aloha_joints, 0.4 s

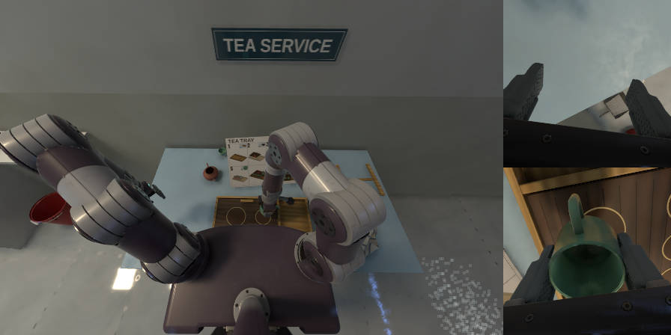R joints -27 20 57 103 16 -1 -79, 285 -72 122, 1 0 -100, -100 1 -1, 67. L joints 49 30 23 111 0 16 -4, 276 444 198, 0 -1 -100, -71 70 0, 94. Torso joints 842. Base. Head 0 57. Camera 7 5 905, 55 0 -84, 0 -100 0
[0.859, 0.520, 0.395, 1.945, 0.003, 0.287, -0.066, 1.00, -0.472, 0.354, 0.994, 1.797, 0.285, -0.014, -1.377, 0.71, 0.842, 0.000, 0.000, 0.000, 0.001, 0.996]

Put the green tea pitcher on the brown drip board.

[0.842, 0.520, 0.394, 1.945, -0.011, 0.288, -0.036, 1.00, -0.453, 0.348, 1.009, 1.775, 0.274, 0.001, -1.385, 0.60, 0.842, -0.028, 0.022, 0.001, 0.001, 0.996]
